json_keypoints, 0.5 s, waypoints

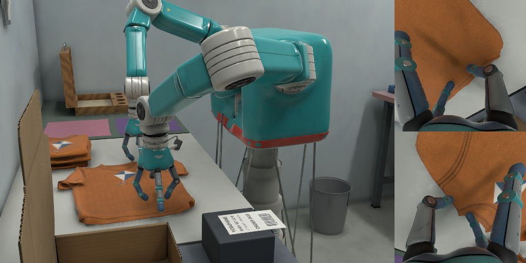R 384 -52 29, -1 0 -100, 100 -5 -1, 36, tips 0 -25 123, 95 0 110, 0 24 123, -96 0 109. L 383 259 37, 1 0 -100, -100 5 -1, 36, tips 0 24 123, 96 0 108, 0 -25 123, -96 0 108. Base. Camera 522 1218 484, -23 -93 -28, -97 24 0
{"right": {"points": [385.1, -51.9, 149.3, 356.4, -50.7, 29.5, 411.8, -53.6, 29.1], "thumb": [0.0, -24.6, 123.0], "index": [94.8, 0.0, 109.9], "middle": [0.0, 24.3, 123.3], "ring": [-96.1, 0.0, 108.7]}, "left": {"points": [381.6, 258.5, 157.2, 354.7, 260.0, 36.9, 410.6, 257.3, 37.4], "thumb": [0.0, 24.4, 123.3], "index": [95.8, 0.0, 108.4], "middle": [0.0, -25.0, 122.7], "ring": [-96.4, 0.0, 108.4]}, "base": [0.0, 0.0, 0.000]}

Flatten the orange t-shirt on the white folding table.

{"right": {"points": [385.2, -52.3, 131.4, 356.4, -50.9, 11.7, 411.7, -54.0, 11.2], "thumb": [0.0, -24.4, 122.9], "index": [96.9, 0.0, 107.8], "middle": [0.0, 24.8, 123.4], "ring": [-96.6, 0.0, 108.6]}, "left": {"points": [380.9, 251.6, 134.9, 354.0, 253.1, 14.7, 410.0, 250.4, 15.2], "index": [95.8, 0.0, 108.3], "middle": [0.0, -25.2, 123.2], "ring": [-96.2, 0.0, 108.0]}}
